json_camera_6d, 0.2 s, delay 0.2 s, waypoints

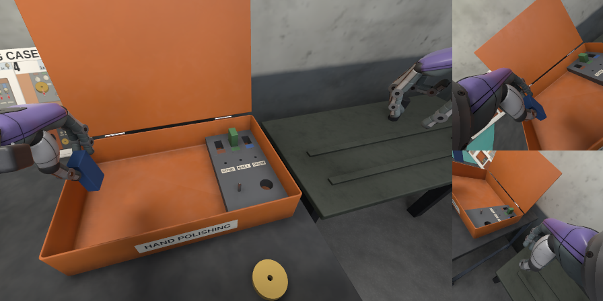R 329 -63 369, 0 72 70, -65 -53 55, 31, tips 15 24 125, 23 70 126, 6 69 125, -10 40 66. L -235 14 332, -3 56 83, 11 83 -55, 30, tips 15 -22 125, 25 -67 126, 6 -67 126, -10 -43 56. Base. Head -12 44. Camera 453, 0 -72 -69
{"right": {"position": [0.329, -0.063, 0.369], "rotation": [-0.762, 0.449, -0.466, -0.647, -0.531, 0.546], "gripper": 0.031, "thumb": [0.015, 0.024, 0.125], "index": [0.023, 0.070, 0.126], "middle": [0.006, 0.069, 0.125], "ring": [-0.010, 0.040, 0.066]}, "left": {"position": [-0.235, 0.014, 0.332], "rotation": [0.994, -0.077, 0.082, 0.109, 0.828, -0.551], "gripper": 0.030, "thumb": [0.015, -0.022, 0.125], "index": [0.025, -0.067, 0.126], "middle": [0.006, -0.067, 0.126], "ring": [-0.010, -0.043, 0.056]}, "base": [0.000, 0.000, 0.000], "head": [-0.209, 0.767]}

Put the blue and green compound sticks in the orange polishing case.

{"right": {"position": [0.328, -0.064, 0.369], "rotation": [-0.750, 0.462, -0.473, -0.661, -0.520, 0.541], "gripper": 0.031, "thumb": [0.015, 0.024, 0.125], "index": [0.023, 0.070, 0.126], "middle": [0.006, 0.070, 0.125], "ring": [-0.010, 0.041, 0.066]}, "left": {"position": [-0.220, 0.008, 0.339], "rotation": [0.994, -0.071, 0.083, 0.105, 0.828, -0.551], "gripper": 0.016, "thumb": [0.017, -0.042, 0.119], "index": [0.023, -0.058, 0.124], "middle": [0.005, -0.061, 0.123], "ring": [-0.010, -0.043, 0.056]}, "base": [0.000, 0.000, 0.000], "head": [-0.207, 0.766]}
